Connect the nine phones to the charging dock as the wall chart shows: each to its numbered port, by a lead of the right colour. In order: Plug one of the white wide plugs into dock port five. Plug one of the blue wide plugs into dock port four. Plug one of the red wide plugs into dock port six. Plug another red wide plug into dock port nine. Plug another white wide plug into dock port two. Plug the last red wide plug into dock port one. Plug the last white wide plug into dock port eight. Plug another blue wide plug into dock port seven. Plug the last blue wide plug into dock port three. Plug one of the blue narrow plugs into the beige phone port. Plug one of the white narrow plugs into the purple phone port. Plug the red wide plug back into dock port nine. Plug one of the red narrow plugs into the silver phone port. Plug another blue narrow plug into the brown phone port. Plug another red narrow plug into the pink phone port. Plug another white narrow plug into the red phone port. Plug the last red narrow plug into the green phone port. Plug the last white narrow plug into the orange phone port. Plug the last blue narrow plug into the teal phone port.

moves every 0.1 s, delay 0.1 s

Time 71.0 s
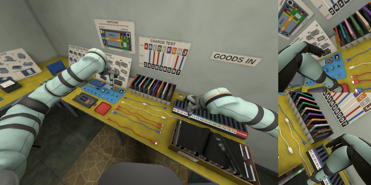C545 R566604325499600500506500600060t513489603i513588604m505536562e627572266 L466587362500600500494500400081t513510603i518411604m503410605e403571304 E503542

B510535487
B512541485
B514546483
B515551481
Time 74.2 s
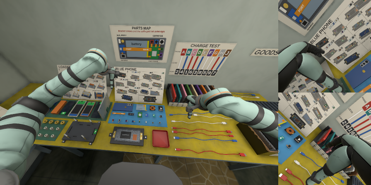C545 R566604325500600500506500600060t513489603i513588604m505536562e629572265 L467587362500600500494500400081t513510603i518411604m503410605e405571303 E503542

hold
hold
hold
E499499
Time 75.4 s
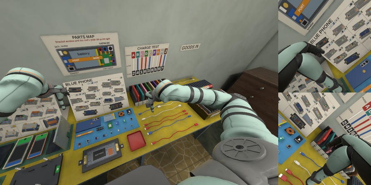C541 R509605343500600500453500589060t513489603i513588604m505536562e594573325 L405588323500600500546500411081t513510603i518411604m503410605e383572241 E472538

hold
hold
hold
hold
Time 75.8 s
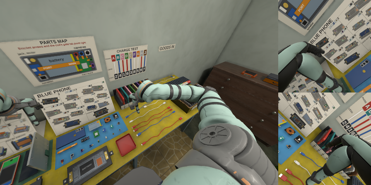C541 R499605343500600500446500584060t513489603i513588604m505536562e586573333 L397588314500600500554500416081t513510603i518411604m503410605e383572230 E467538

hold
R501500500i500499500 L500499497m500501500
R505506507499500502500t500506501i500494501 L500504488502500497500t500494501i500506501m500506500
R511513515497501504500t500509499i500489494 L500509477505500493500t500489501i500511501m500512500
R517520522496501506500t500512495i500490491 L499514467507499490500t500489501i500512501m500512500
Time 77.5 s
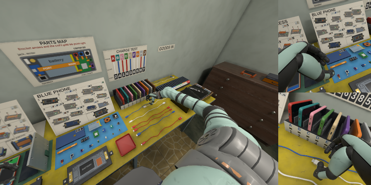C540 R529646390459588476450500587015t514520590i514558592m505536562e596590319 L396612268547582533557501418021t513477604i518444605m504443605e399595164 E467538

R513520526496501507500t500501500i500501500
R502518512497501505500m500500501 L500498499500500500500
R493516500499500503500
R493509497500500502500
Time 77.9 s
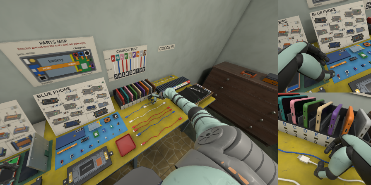C541 R533655398451582472451500587014t514521590i514558591m505537562e582597323 L396612268547582533557500418024t513479605i518443606m504443605e400595163 E467538

hold
hold
hold
hold
hold
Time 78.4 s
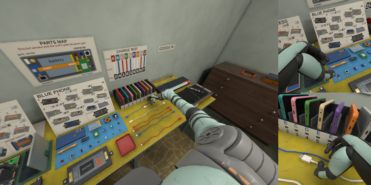C541 R531657398450582472451500587014t514521590i514558591m505537563e579599323 L396611268547582533557500418024t513479605i518443606m504443605e399595164 E467538

R500497498
L501498498
hold
hold
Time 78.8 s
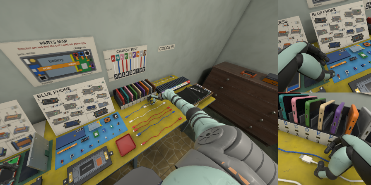C541 R531657398450582472451500587014t514521590i514558591m505537563e580599323 L397611268547582533557500418024t513479605i518443606m504443605e399595163 E467538

hold
R493502494500499500500
R486506489500498500500
R484510487500498499500
R485511488
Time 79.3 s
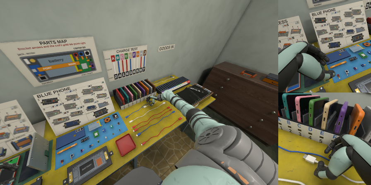C541 R528658395450582471450500587014t514521590i514558591m505537563e580600322 L397611268547582533557500418024t513479605i518443606m504443605e399595163 E467538

R490511492500499500500
R495509496
R499504497500498500500
R502500496500497500500
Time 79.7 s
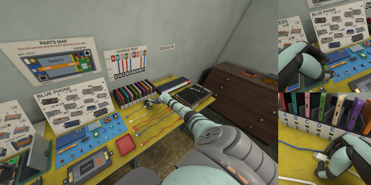C541 R524664392451582470448500586014t514521590i514558591m505537563e577603321 L397611268547582533557500418024t513479605i518443606m504443605e400595163 E467538

R503499496500496500500
R503499496500496500500
R501500498
R500501499
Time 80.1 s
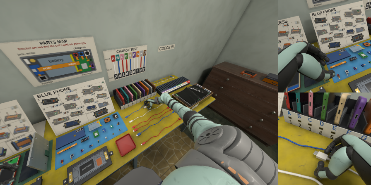C541 R524664391453582468444500583014t514521590i514558591m505537563e577603321 L397611268547582533557500418024t513479605i518443606m504443605e399595163 E467538

R500502500
R500502500
hold
hold
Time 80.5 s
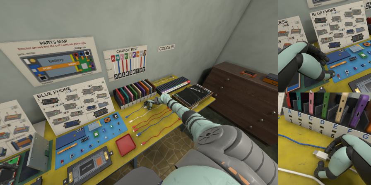C541 R524666391453582468444500583014t514521590i514558591m505537563e575603321 L397611268547582533557500418024t513479605i518443606m504443605e400595163 E467538

hold
Rt500505500i500495500
hold
hold
Ri501495500
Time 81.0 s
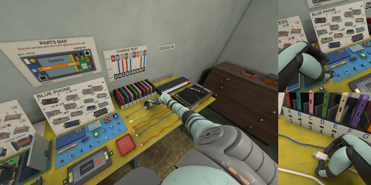C541 R524666391453582468444500583008t514525590i515554592m505536563e575603321 L397611268547582533557500418024t513479605i518443606m504443605e400595163 E467538

Ri501495500
Rt500501500
Rt500501499i500497498m500500499
Rt501508496i501492495m500500498
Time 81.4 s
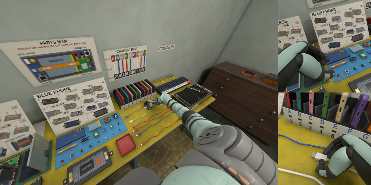C541 R524666391453582468444500583006t514525590i515551592m505536563e575603321 L397611268547582533557500418024t513479605i518443606m504443605e400595163 E467538

Rt502515492i503486491m500500497
Rt502516492i503486491m500500497
R500497500t503518491i504484490m500500497
R500493500m500500497
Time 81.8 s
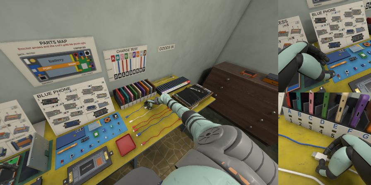C541 R524665391453582468444500583005t514526590i515551591m505536559e575603321 L397611268547582533557500418024t513479605i518443606m504443605e400595163 E467538

R501488500
R503484501i504483490m500500497
R504482503
R505481505
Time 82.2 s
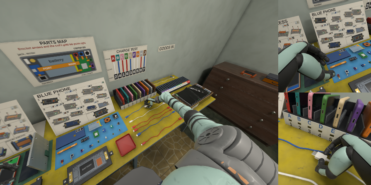C541 R525661392453582468444500583004t516526591i515551592m505537556e578602321 L397611268547582533557500418024t513479605i518443606m504443605e400595163 E467538

R505485504i504483489m500500498
hold
hold
Rt501518489m500501499
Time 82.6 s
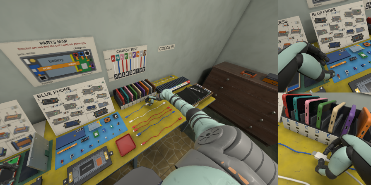C541 R526656393453582468444500583004t516526591i515550592m505537554e580600322 L397611268547582533557500418024t513479605i518443606m504443605e400595163 E467538

R500498499
R499494498499500502500
R496486496497500504500
R494479495496500506500
R493476494495500508500
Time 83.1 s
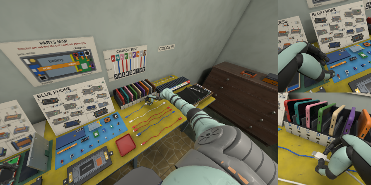C541 R525651392449578465444500583005t516526591i515550592m505537553e581599322 L397611268547582533557500418024t513479605i518443606m504443605e400595163 E467538

R494475494495500508500
R496474495496501507500
R496468495496502507500
R496459494495503508500e519488498
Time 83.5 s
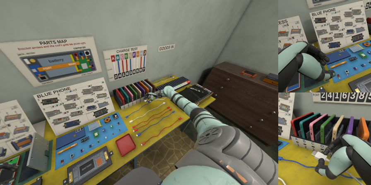C541 R522641390441571461445500583005t516527591i515550592m505537553e584598321 L397611268547582533557500418024t513479605i518443606m504443605e400595163 E467538

R496454493495504509500
R495450493495505510500
R497448493495505510500
R499447494495505509500
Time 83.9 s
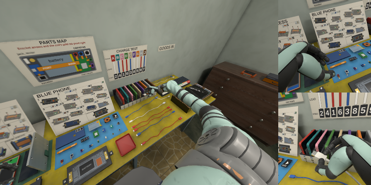C541 R520620388430559461451499587005t516527591i515550592m505537553e593592320 L397611268547582533557500418024t513479605i518443606m504443605e399595163 E467538

R501446495496506508500
R503446496497508506500
R505445497498509504500
R506445497499509504500
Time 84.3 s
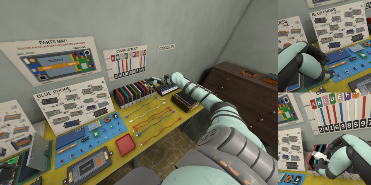C541 R520594386419549468462500593005t516527591i515550592m505537553e604579317 L397611268547582533557500418024t513479605i518443606m504443605e399595163 E467538

R510448496499510504500e520463492
R516451494499511503500e522458487
R522458491499512503500
R525466489499513503500
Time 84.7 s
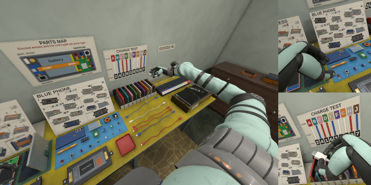C541 R527573385413545481479500598005t516527591i515550592m505537553e614561311 L397611268547582533557500418024t513479605i518443606m504443605e399595163 E467538

R526471488500513502500
R527474488500513502500
R530476487500514502500t500518489m500500499
R536480485500516501500
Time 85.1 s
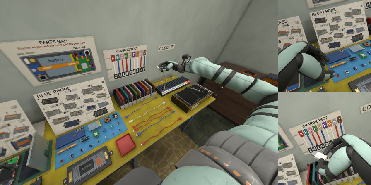C541 R537563381410543497497500600005t516527591i515550592m505538553e620553302 L397611268547582533557500418024t513479605i518443606m504443605e399595164 E467538

R543488483500517501500
R546498481500518500500e516522457
R541508484500517500500e510537464 Le500500500
R528518490500513500500e504533475
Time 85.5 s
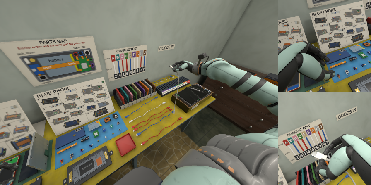C541 R556560374412542522525500597005t514527591i515551592m505537552e628559281 L397611268547582533557500418024t513479605i518443606m504443605e399595164 E467538

R516522496500510500500
R508521500500510500500
R504519501500510499500
R502520501500510499500
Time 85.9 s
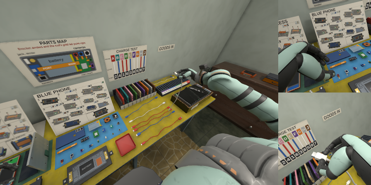C541 R561569373416541534538500593005t514527591i515551592m505537552e628566277 L396611268547582533557500418024t513479605i518443606m504443605e399595164 E467538

R495525504499508499500
R483534509498506497500
R474538513498505496500
R468537516498504496500
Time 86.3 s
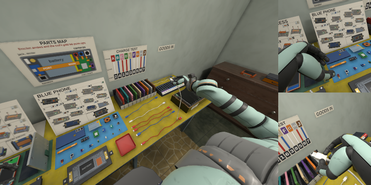C540 R554585377422545543549500587005t514527591i515551592m505537552e623582282 L396611268547582533557500418024t513479605i518443606m504443605e399595164 E467538

R466536517497504496500
R466535516497504496500
R469537514496505494500
R473540512495506492500
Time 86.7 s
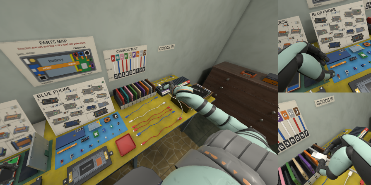C541 R542600384427551546553501585005t514527591i515551592m505537552e615592292 L397611268547582533557500418024t513479605i518443606m504443605e399595164 E467538

R476542510495507492500
R478544509494507491500e467525514
R480545509494507491500e467521513
R481545509494507492500e466521511
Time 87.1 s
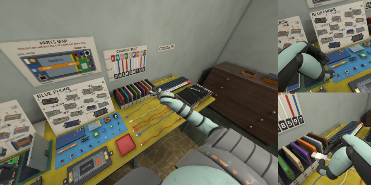C541 R531620389439563548562500579005t514527591i515551592m505537552e600605300 L396611268547582533557500418024t513479605i518443606m504443605e399595164 E467538

R483545510494506493500e467519510
R485542511495505493500e470514509
R487538510496504494500e473509508
R490535509496503495500
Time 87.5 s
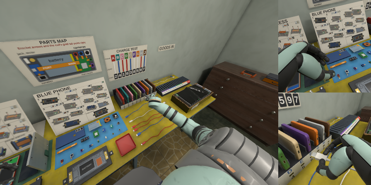C541 R524642394452574547569498573005t514527591i515551592m505537552e583614305 L397611268547582533557500418024t513479605i518443606m504443605e400595164 E467538

R492531507497503496500
R494526506497503496500
R495521506497502497500
R494518507498501498500
